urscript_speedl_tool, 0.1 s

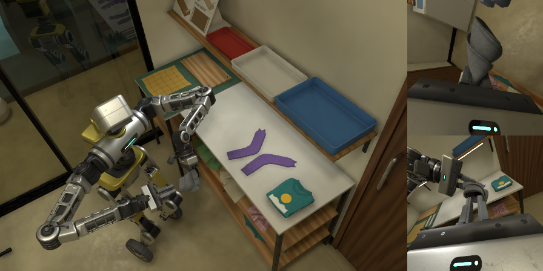R -268 1238 767, 86 17 49, 44 26 -86, 12. L -172 1265 815, 21 76 -62, -48 63 61, 13. Base. Camera 2331, -8 76 65, 99 11 0

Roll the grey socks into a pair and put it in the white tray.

speedl(in_tool([0.000, 0.000, 0.000, 0.00, 0.00, 0.00]), a=5) # right
rq_move(227) # right
speedl(in_tool([0.000, 0.000, 0.000, 0.00, 0.00, 0.00]), a=5) # left
rq_move(238) # left
set_base([0.000, 0.000, -0.13])
